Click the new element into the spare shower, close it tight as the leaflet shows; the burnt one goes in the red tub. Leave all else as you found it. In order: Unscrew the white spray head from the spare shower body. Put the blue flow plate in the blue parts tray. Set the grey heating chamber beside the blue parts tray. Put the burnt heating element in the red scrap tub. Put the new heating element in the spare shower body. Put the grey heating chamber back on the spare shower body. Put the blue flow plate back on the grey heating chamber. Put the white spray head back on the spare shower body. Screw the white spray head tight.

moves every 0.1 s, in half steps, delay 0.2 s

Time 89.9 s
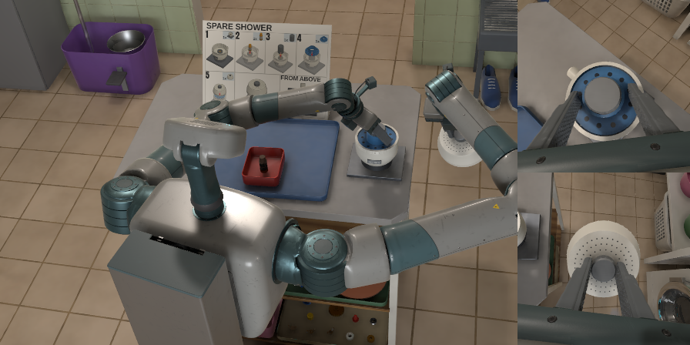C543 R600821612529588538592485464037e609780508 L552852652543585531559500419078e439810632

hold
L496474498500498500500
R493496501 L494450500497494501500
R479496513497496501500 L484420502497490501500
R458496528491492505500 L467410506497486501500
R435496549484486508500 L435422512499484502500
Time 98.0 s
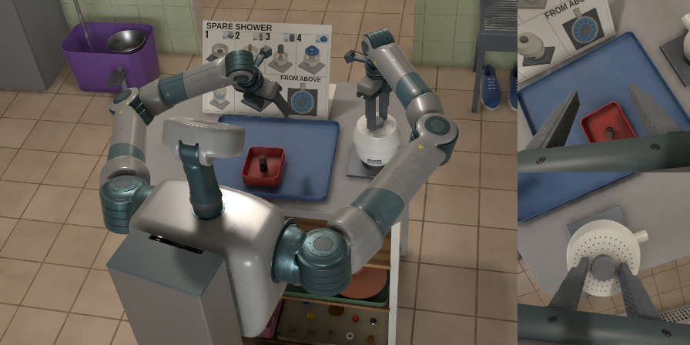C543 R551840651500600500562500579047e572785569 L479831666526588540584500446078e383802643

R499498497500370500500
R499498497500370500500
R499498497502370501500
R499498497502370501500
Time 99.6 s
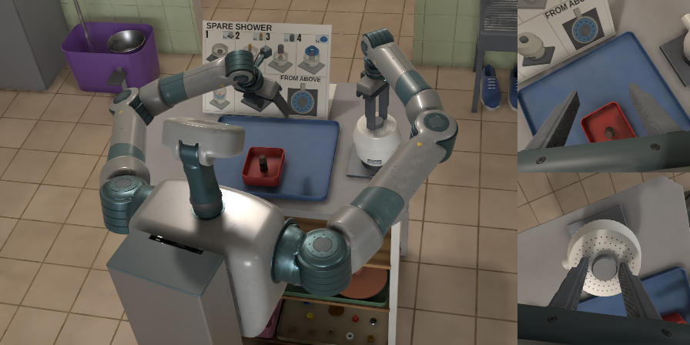C543 R551840651500600500441500420047e572782569 L479831666526588540584500446078e383802643

R500498496500370500500
R500498496500378500500
R499498497500414500500
R499498497500456500500
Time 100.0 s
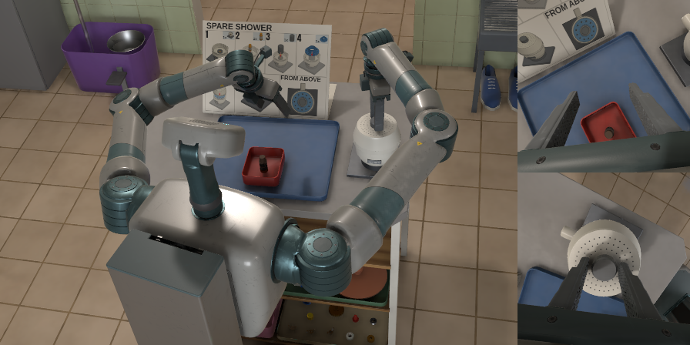C543 R551840651500600500517500401047e572782569 L479831666526588540584500446078e383802643

hold
hold
hold
R501498498500518500460
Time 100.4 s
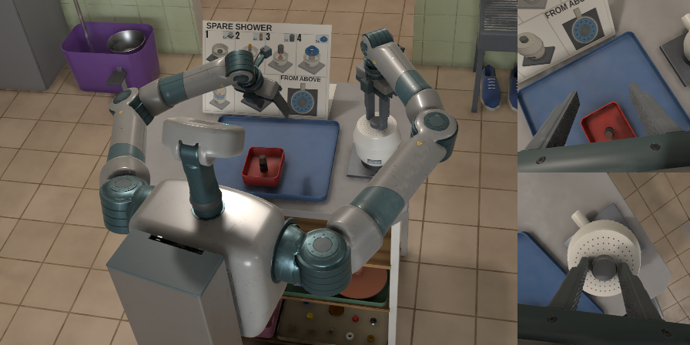C543 R550840651500600500552500415047e572782569 L479831666526588540584500446078e383802643

R501498498500538500460
R499500497500572500461
R499500497500602500500
R499500497500622500500
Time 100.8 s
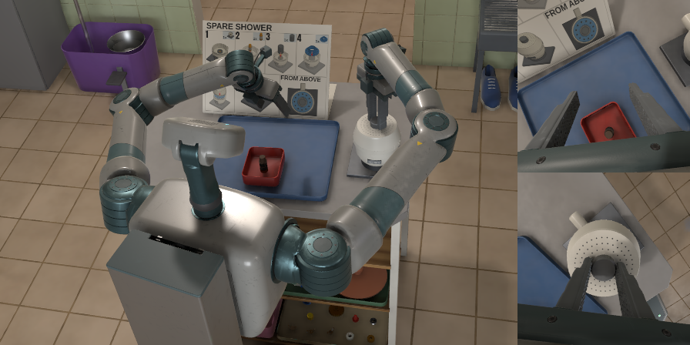C543 R551840651500600500544500410037e572782569 L479831666526588540584500446078e383802643

R499500497500630500500
R498500499500630500500
R498500499500630500500
R498500499500630500500
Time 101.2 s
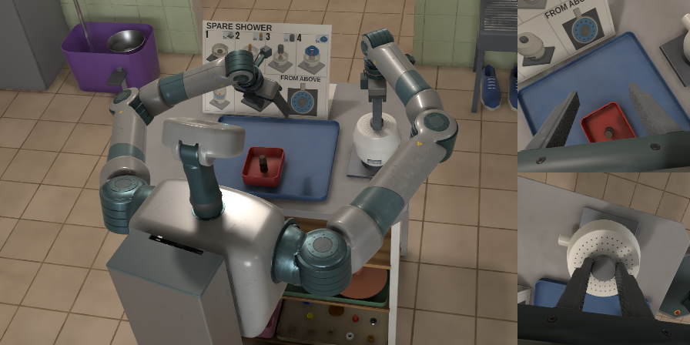C543 R551840651500600500478500402037e572782569 L479831666526588540584500446078e383802643

R500500500500630500500
R500500500500630500500
R500500500500630500500
R500500500500630500500
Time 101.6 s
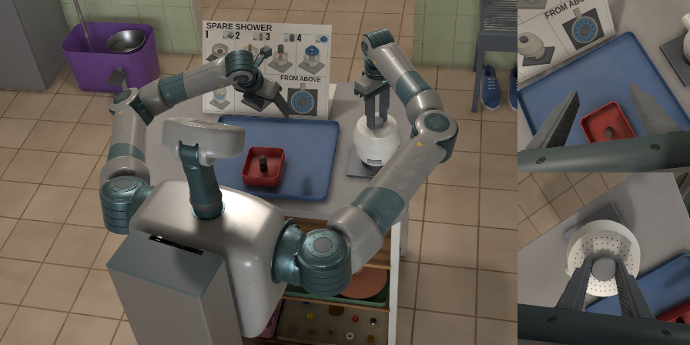C543 R551840651500600500415500448037e572783569 L479831666526588540584500446078e383802643

R500500500500630500500
R500500500500630500500
R500500500500630500500
R500500500500632500500
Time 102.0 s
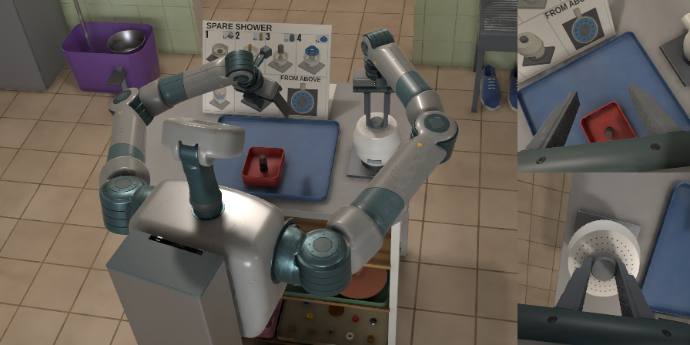C543 R550840651500600500403500525037e572783569 L479831666526588540584500446078e383802643

R500500500500632500500
R500500500498630499500
R500500500498630499500
R501500498498630499500
